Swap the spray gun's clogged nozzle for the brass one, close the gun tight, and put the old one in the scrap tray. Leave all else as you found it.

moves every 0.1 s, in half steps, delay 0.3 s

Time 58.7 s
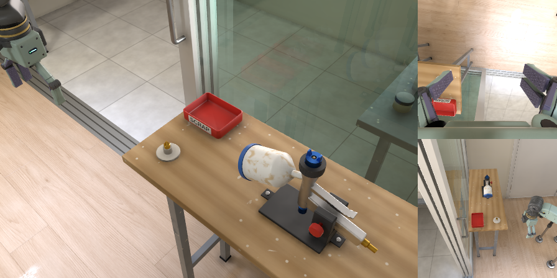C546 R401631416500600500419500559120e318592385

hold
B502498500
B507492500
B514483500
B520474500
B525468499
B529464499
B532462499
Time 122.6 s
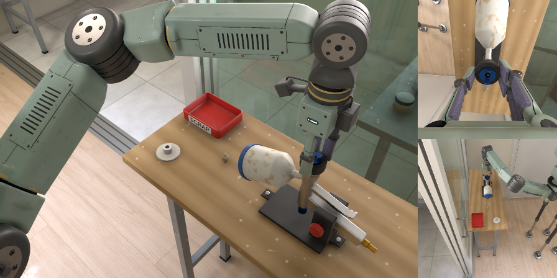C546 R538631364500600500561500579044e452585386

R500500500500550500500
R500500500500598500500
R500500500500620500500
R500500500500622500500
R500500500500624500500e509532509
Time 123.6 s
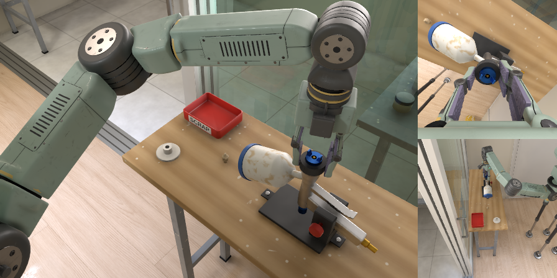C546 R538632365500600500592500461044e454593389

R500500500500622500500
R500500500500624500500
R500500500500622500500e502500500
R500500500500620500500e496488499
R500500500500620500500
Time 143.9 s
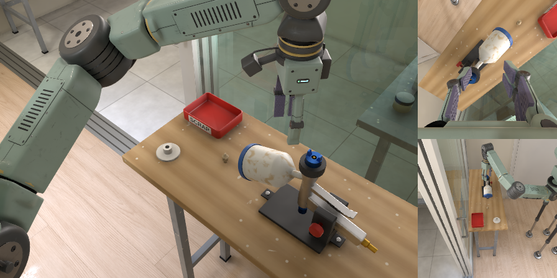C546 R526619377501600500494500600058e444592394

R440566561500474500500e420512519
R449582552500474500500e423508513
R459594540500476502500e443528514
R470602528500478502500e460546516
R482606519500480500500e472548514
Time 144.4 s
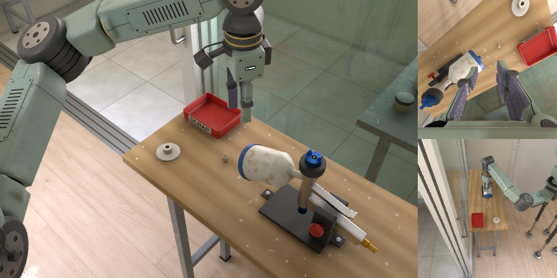C546 R507629396501600500474500597036e421596402

R489600512500482500500
R495578505500486500500
R498556500500490500500
R500530500
hold
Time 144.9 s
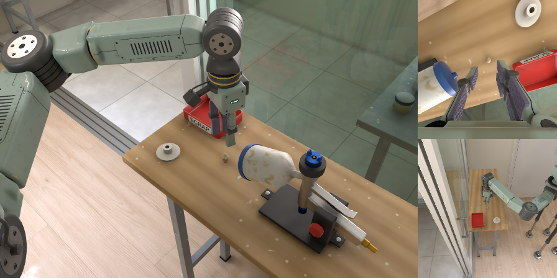C546 R500655403500600500456500590036e410606406

R500500500
hold
hold
hold
R500512500
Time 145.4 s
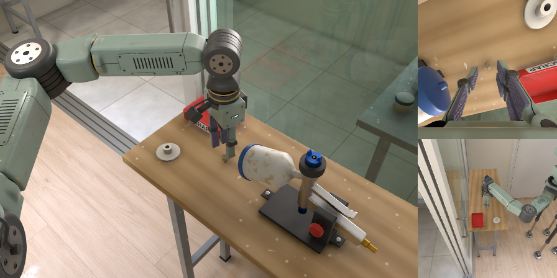C546 R500663403500600500452500588036e410609406

R500524500
R500530500
R500528500
R500522500
R500514500500500500464
R500506500
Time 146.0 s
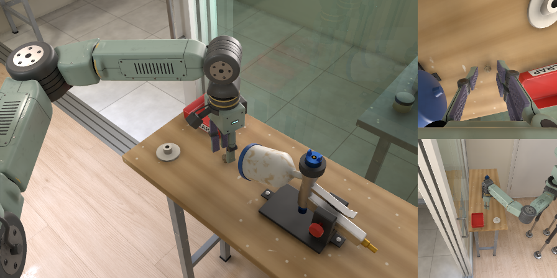C546 R500667404500600500452500588036e410611407

R500504500
hold
hold
hold
R500488500
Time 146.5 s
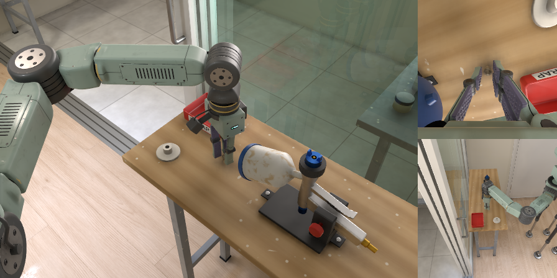C546 R500670403500600500452500588017e410613407

R498474502500498500500
R498456512500492500500
R494446529500488500500
R488450558500484500500
R484462585500484500500
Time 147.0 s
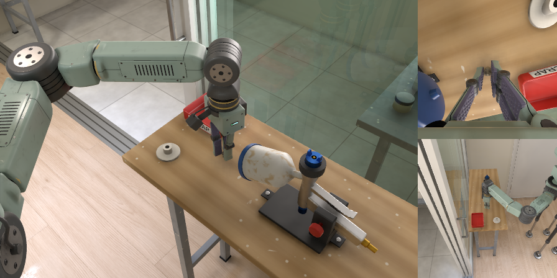C546 R500667404500600500451500587014e409612407

R482480600500486500500
R482494601500488500500
R481502598502490500500
R482506591502492500500
R486508571502494500500
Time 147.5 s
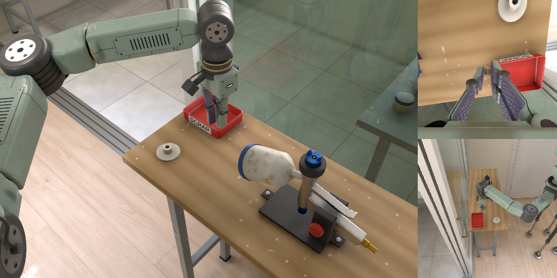C546 R496657423500600499440501580013e408607406

R491506550
R495504525502498500500
R499502508
hold
hold
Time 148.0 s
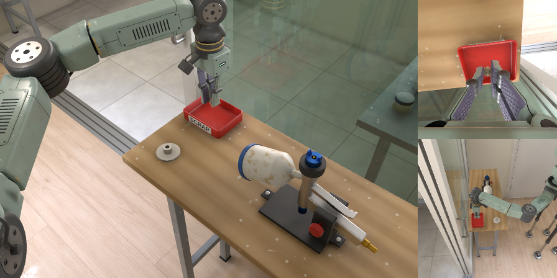C546 R493658441500600500436500577013e410609406

R500518500
R500536500
R500548500
R500546500
R500534500
R500518500500500500520
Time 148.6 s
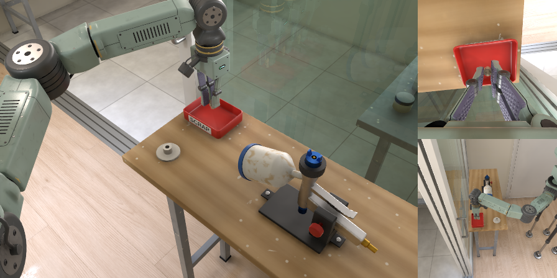C546 R493662442500600500435500576013e410610406

hold
hold
hold
hold
hold
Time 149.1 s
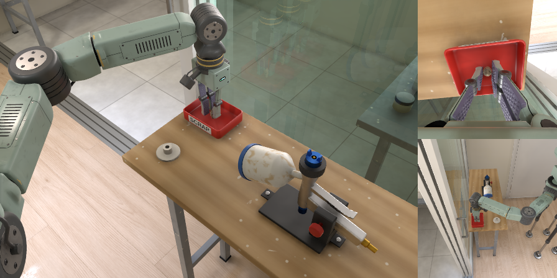C546 R492669442500600500435500576020e409614407

hold
hold
R500486500
R500470500
R500446500
R497430496500500500536
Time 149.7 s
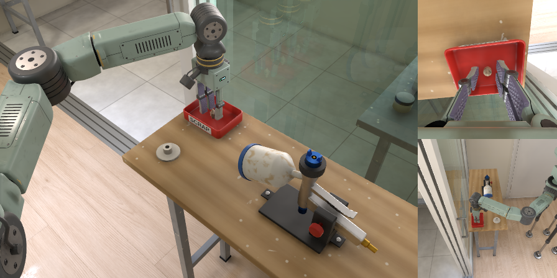C546 R492669442500600500435500576034e409614407

R486414484
R474408471
R462406459
R455412452
R455420450
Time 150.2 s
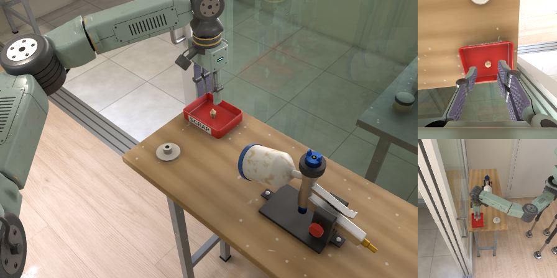C546 R491652440500600500435500576043e409607406

R457428453
R464440463
R474458473
R486480486
R497496494
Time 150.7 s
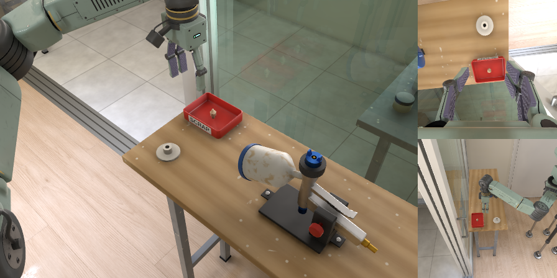C546 R480631428501600501435500576070e397595402

hold
R500500500
hold
hold
hold
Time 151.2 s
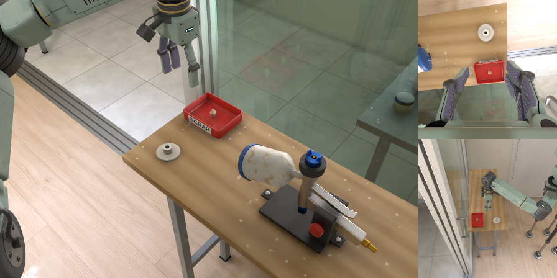C546 R477627425500600500435500576070e394593401

hold
hold
hold
hold
hold
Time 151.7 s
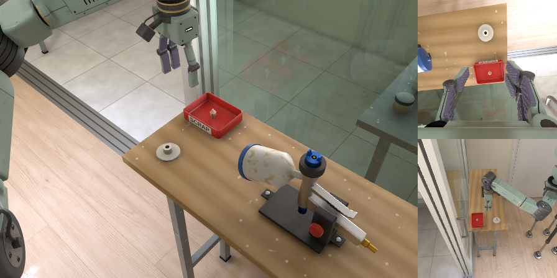C546 R477627425500600500435500576070e394593401

hold
hold
hold
hold
hold
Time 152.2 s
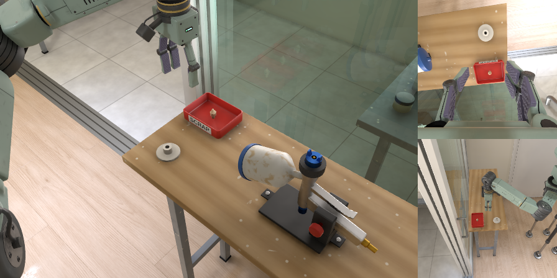C546 R477627425500600500435500576070e394593401

done
